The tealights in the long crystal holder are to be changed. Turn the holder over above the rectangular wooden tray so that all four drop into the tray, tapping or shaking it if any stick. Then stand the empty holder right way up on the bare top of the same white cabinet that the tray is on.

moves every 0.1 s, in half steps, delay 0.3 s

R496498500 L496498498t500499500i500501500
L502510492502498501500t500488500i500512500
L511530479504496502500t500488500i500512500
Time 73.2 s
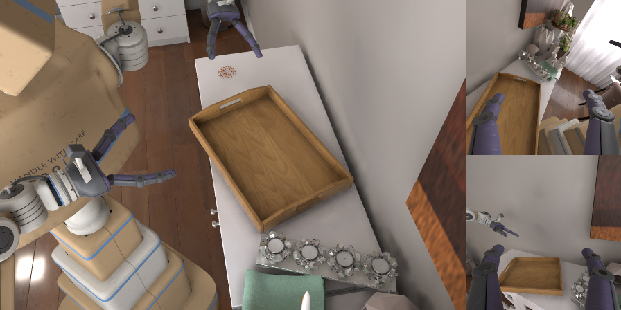C551 R452652379581507558557514419126t500426646i500574647e389682298 L493674471525550417422460452126t500575646i500426647e414646534

L521552464505492503500t500495500i500501500
L528568451507490504500t500493502i500513503
L531574444510490503500t500500499i500503500
L532578438510488503500t500500499i500501499
L533578436510486503500t500499500i500501500
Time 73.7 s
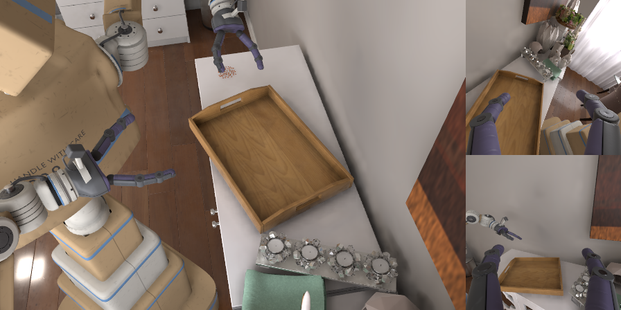C551 R452652379581507558557514419126t500426646i500574647e389682298 L498684464528553420425460448110t500563647i500436648e421648535

L532576433508486502500t500484502i500523501
L534576430509486500500t500499500i500501500
L534572425507486499500i500493498
L532566420505486498500t500508498
L533562415505484496500
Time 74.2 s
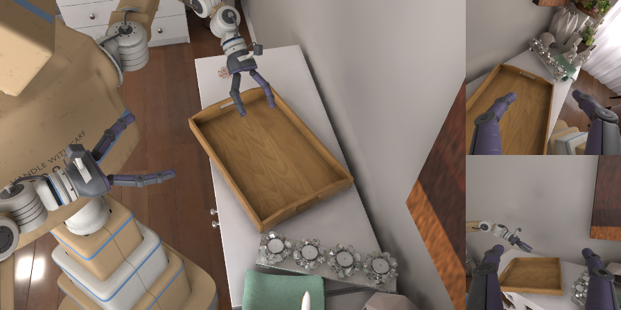C551 R452652379581507558557514419126t500426646i500574647e389682298 L507706447534560427432462437085t500553648i500452649e442652535

L531554410504484493500
L527544404503484490500
L518536399503482486500
L507530400504478484500
L492526401505478482500
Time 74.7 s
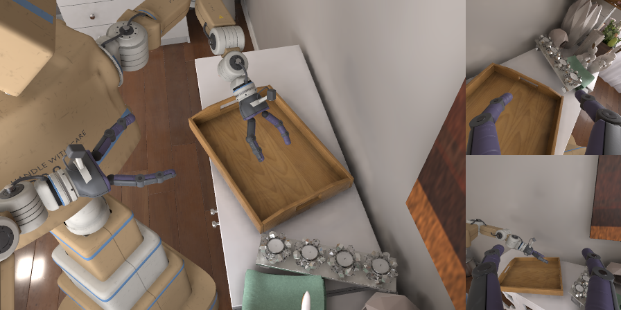C551 R452652379581507558557514419126t500426646i500574647e389681298 L517722425545561435440467428105t500561646i500439647e471659522

R496496500 L483520406507476479500e581560371
L479516419506478480500e562554372
L475512435503482486500e549528375
L477510452504486488500e545486366
L483506464506488488500e536466365
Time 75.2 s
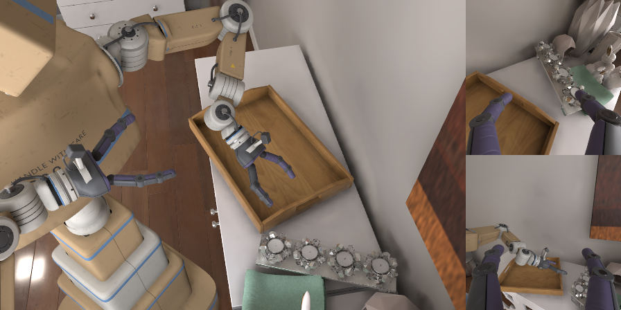C551 R452652378581507558557514419126t500426646i500574647e389681298 L517729401565555448450479416105t500561646i500439647e494673493

L483506459506484485500e517488376
L470514441507480481500e492540372
L458516429508476480500e475578374
L456514432508476480500e460586389
L460510443507478481500e455572409
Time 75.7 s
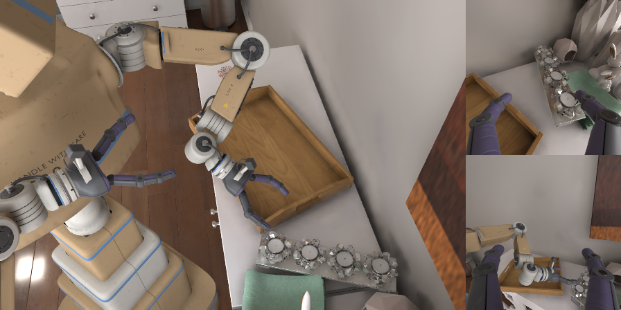C551 R452652379581507558557514419126t500426646i500574647e390681298 L512732388578548460460489409105t500561646i500439647e500671459

L467506456507484486500e457556431
L477504470505488491500e468536454
L488502485503494495500e481520476
hold
hold
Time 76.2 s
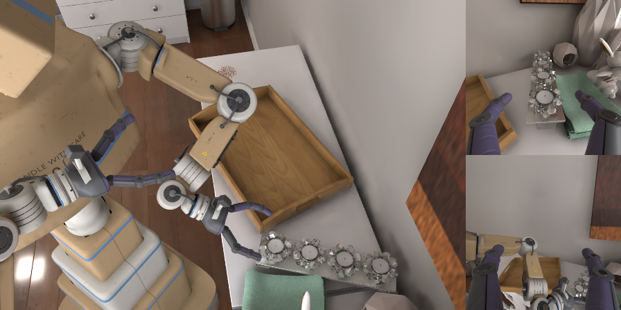C551 R452652378581507558557514419126t500426646i500574647e390681298 L504735374590538478476500403105t500561646i500439647e490688437

hold
hold
hold
L496494503
hold
hold
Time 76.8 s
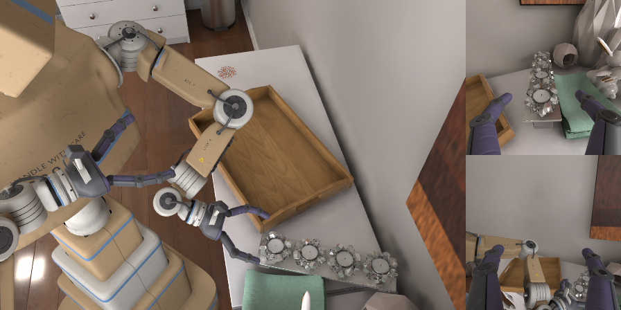C551 R452652378581507558557514419126t500426646i500574647e390681298 L503735374590538479477501403105t500561646i500439647e489689436

hold
L519514498497500492500t500487500i500509500
L536530496495500484500t500484500i500512500
L545538496494500481500t500488500i500512500
L542538497496500482500t500496500i500512500
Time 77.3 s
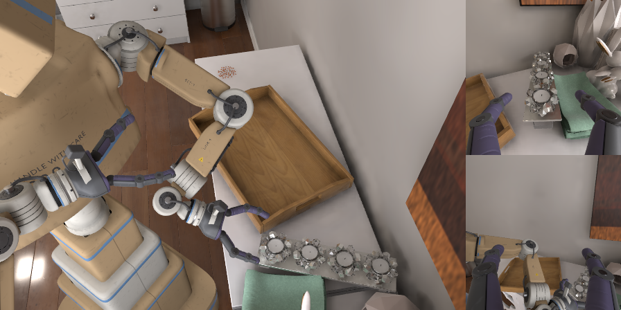C551 R452652378581507558557514419126t500426646i500574647e390681298 L505736374591536478477500403100t500558646i500441647e489688436

L540536496495500484500t500499500i500512500
L536532496495502488500t500497500i500512500
L531526496497502492500t500494500i500499500
L527520496500500496500t500492500
L522516498499500497500t500489500
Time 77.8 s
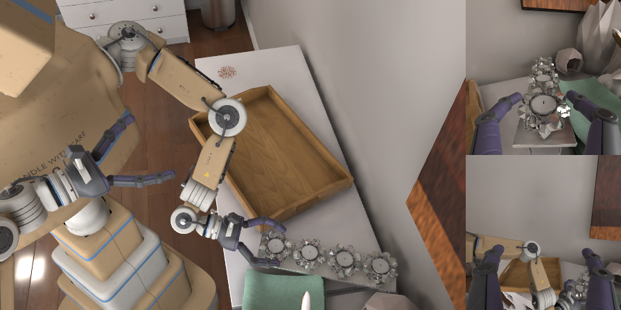C551 R452652378581507558557514419126t500426646i500574647e390681298 L516745372595520477476499403069t500546646i500460647e486689430

L515512497t500488500
L508504497t500488500
L502500501t500488500
Lt500494500i500501500
Lt500495498i500512499
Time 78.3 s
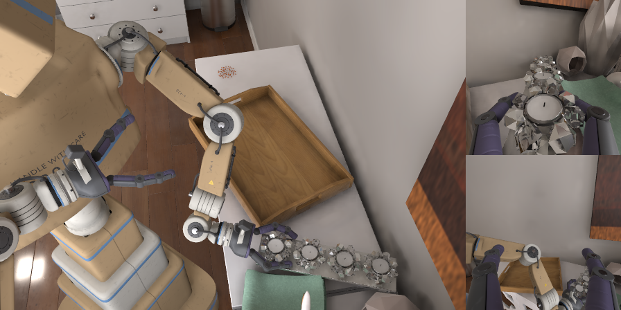C551 R452652378581507558557514419126t500426646i500574647e390681298 L522750371596517476476499403057t500529646i500455647e484691428

Lt500486494i500529495
Lt500476489i500541488
L498496504t500477489i500535487
Lt500474489i500529488
Lt500473488i500525491
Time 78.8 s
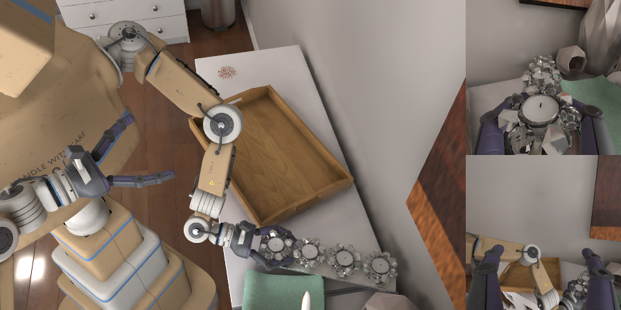C551 R452652378581507558557514419126t500426646i500574647e390681298 L522750371596517476476499403021t500517643i500479642e484691428

Lt500474490
Lt500474488
hold
hold
hold
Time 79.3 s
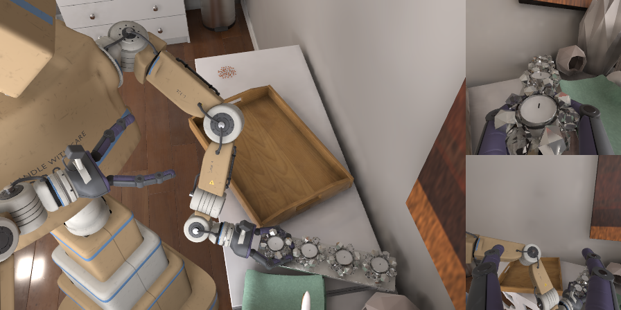C551 R452652378581507558557514419126t500426646i500574647e390681298 L522750371595517476475499403018t500515643i500481641e484691428

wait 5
L495478504500496496500
L493458505498494490500
L490432511494492490500
L491416518490494493500
L502406530488496505500
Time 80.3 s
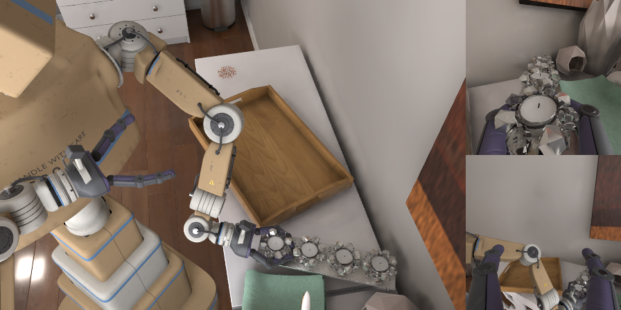C551 R452652378581507558557514419126t500426646i500574647e390681298 L522748371596515477477500403017t500515643i500481641e485689428

L513410540486500518500
L523424543486502527500e551444585
L525442542487504529500
L525454542487508529500
L525460542485510528500
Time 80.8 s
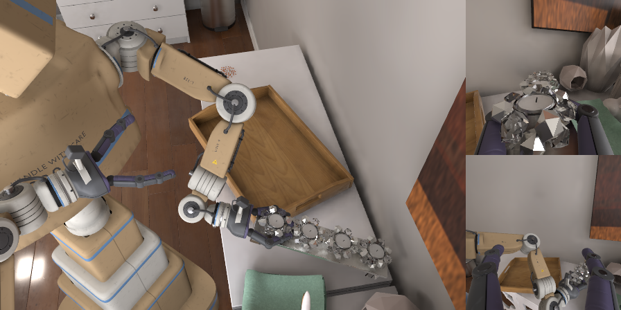C551 R452652378581507558557514419126t500426646i500574647e390681298 L522728378595520477479489403016t500512642i500479642e496676442

L525466542484512521500
L523474539483514516500
L524480540480516512500e470532615
L528486546476520508500
L529492549472524506500
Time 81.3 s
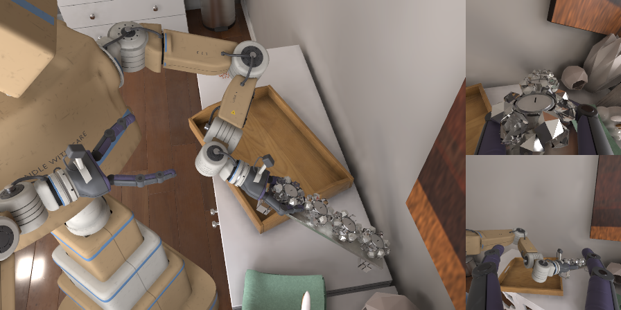C551 R452652379581507558557514419126t500426646i500574647e390681298 L529720389584542467477472407016t500512642i500479642e497680475

L525498547468524501500
L520500544467524499500
L515500544467526494500
L514498548467526494500
L508500554467526494500
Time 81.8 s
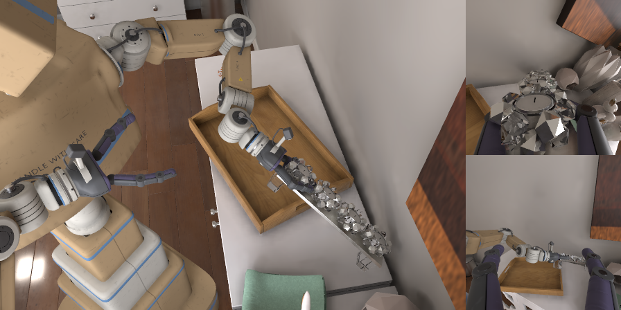C551 R452652379581507558557514419126t500426646i500574647e389681298 L536720401573538443464451421016t500510642i500478642e489676500

L504500561467526494500
L496504572467528494500
L487502581470528493500
L475502591472526490500
L465500597474522489500
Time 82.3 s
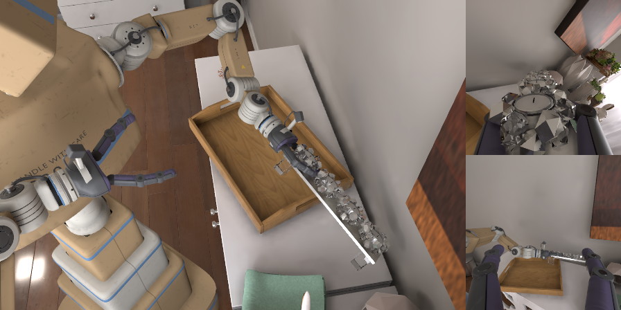C551 R452652379581507558557514419126t500426646i500574647e389681297 L539722414558520421448434446016t500510642i500478642e482673511

L455502596479520489500
L449500590482518491500
L451498576488514494500
L455496565489510494500
L464496549491506495500e483540502
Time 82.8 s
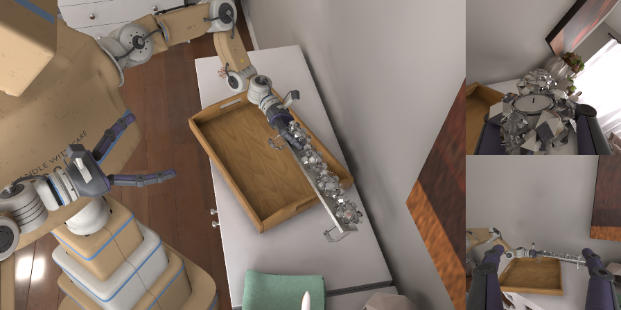C551 R452652379581507558557514419126t500426646i500574647e389681297 L531724439540502409436429470015t500510642i500478642e477675515

L467496537490506497500e473538509
L470496536492504498500e468538515
L467496542493504496500e462542516
L464496549493506496500e450540519
L458496555495506497500e441544523
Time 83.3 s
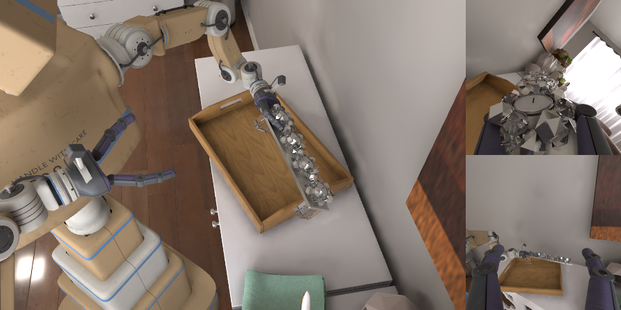C551 R452652379581507558557514419126t500426646i500574647e389681297 L522726454532499405433429478015t500509642i500478642e472679518

L453496561495506497500e432548519
L451496565496506498500e426556516
L454498559496506500500e426556509
L458496550496504500500e431552503
L467494537496502498500e446540499
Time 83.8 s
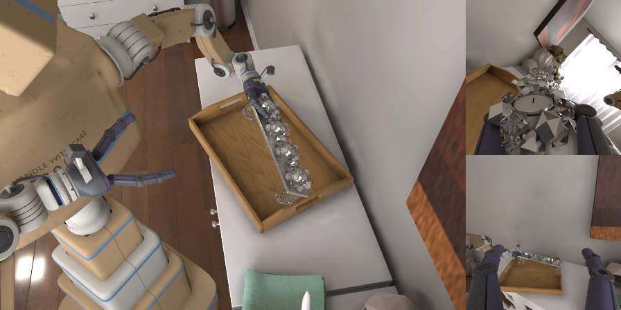C551 R452652379581507558557514419126t500426646i500574647e389681297 L511727469527499404431430482015t500509642i500478642e458686524

L476492521495502497500e461530498
L487492507e475524496
hold
hold
hold
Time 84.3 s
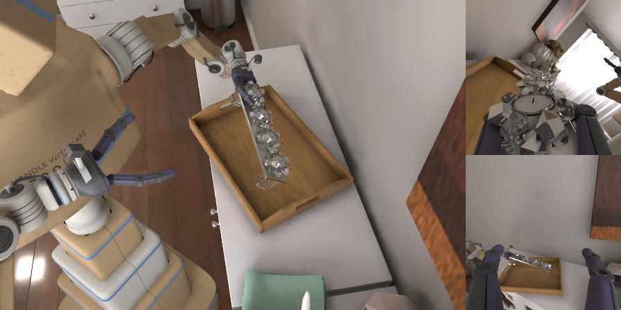C551 R452652379581507558557514419126t500426646i500574647e389682297 L503729482523502403431430482015t500509642i500478642e447692526

L497490494490500520500e490500502
L497490494485498542500e487492507
L494490495479498561500e487492507
L496492495477498574500e487496507
L497492496474498585500i500529492e487494507
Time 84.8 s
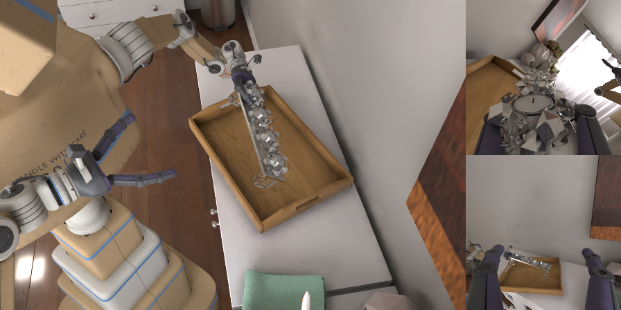C551 R452652379581507558557514419126t500426646i500574647e389681297 L503729481523501403439423485015t500509642i500477642e446690527

L497490496475498588500e486494506
L495490497473498592500e483494507
L495492497474498594500t500481488i500523495e481494506
L496492498475498593500
L495490497474498590500
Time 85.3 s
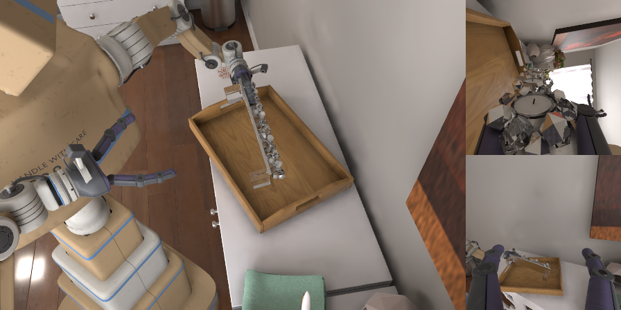C551 R452652379581507558557514419126t500426646i500574647e389682297 L503728481525501403506400500008t500507641i500482640e444685529

L496492498474498590500
L494492499475498586500
L496492500478498577500
L496492498481498562500t500480487
L496492498484500544500
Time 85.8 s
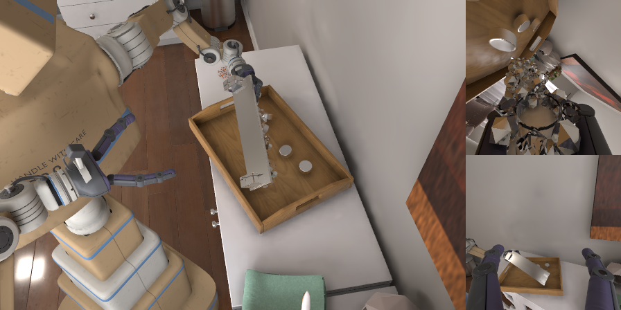C551 R452652379581507558557514419126t500426646i500574647e389682297 L503728481526503403578440519007t500508642i500484641e442680532

L496492498487500529500
L496494500492500516500
L496492498495500506500
L496492498i500518495
hold
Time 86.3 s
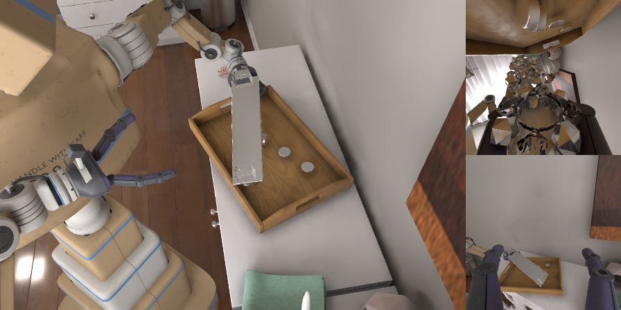C551 R452652379581507558557514419126t500426646i500574647e389682297 L503728481525504403595481524006t500508642i500485641e441679532

hold
hold
hold
hold
hold
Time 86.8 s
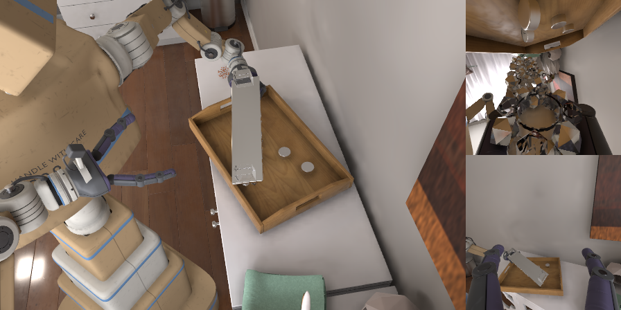C551 R452652379581507558557514419126t500426646i500574647e389682297 L503728481525505403595482524006t500508642i500485641e441679532

hold
hold
hold
hold
hold
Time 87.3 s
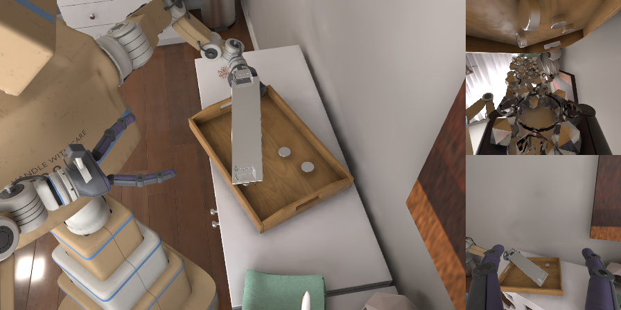C551 R452652379581507558557514419126t500426646i500574647e389682297 L503728481525505403595481524006t500508642i500485641e441679532

hold
hold
hold
Lt500478486i500517496
hold
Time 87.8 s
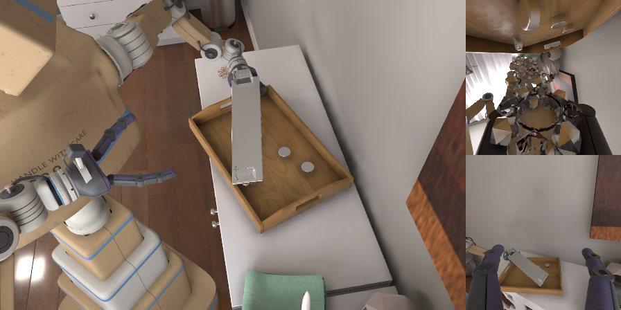C551 R452652379581507558557514419126t500426646i500574647e389682297 L503728481525505403595481524006t500508642i500485641e441679532

hold
hold
hold
hold
hold
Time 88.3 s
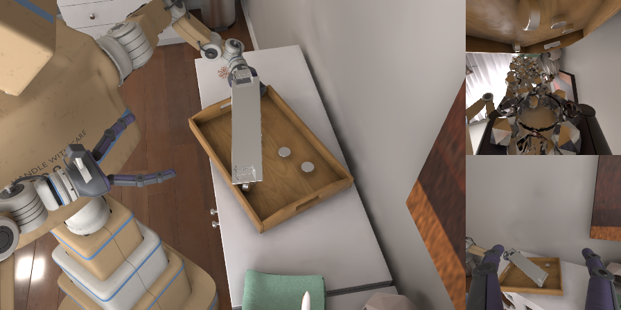C551 R452652379581507558557514419126t500426646i500574647e389682297 L503728481525505403595481524006t500508642i500485641e441679532

hold
hold
L499488502479492518500
L500484504464486540500
L500480509452482558500
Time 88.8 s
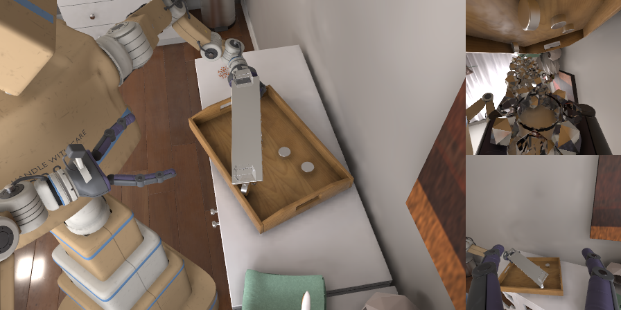C551 R452652379581507558557514419126t500426646i500574647e389682297 L503728481525505403595481524006t500508642i500485641e441679532

L498480512446482569500
L499482520438484576500
L495480527433484578500
L489478535431486577500t500478485i500515497
L484476544432486575500
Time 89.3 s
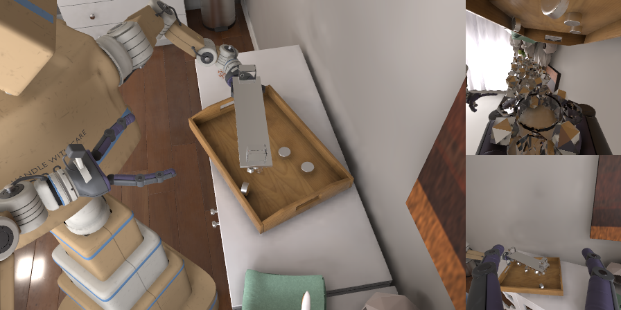C551 R452652379581507558557514419126t500426646i500574647e389682297 L504725483540488409588533534006t500508642i500486641e428690529

L479476554431484572500i500513498
L474476563430482570500
L471478568427480563500i500510499
L469480572424480560500
L470486575420480555500
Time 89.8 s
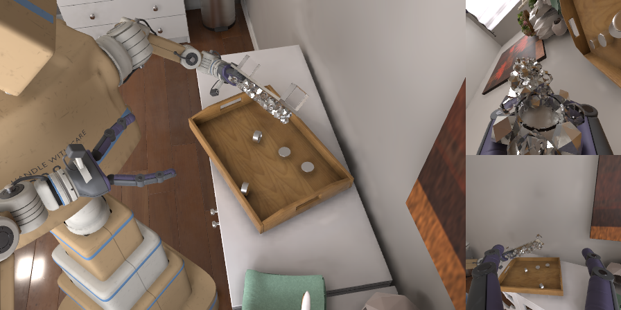C551 R452652379581507558557514419126t500426646i500574647e389682297 L502721496566476429538592505005t500510641i500489640e406696522

L470492575417480552500
L470500575414480543500
L470506575412480540500
L471512573411480533500
L475518570414480527500
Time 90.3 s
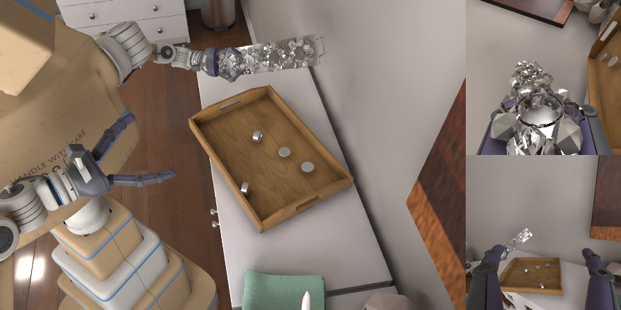C551 R452652379581507558557514419126t500426646i500574647e389682298 L495719516589481460492582443004t500510641i500489640e389701508

L476522569423478519500
L478522561439478513500
L479522554455478508500
L481520544470480505500
L483518536487482504500
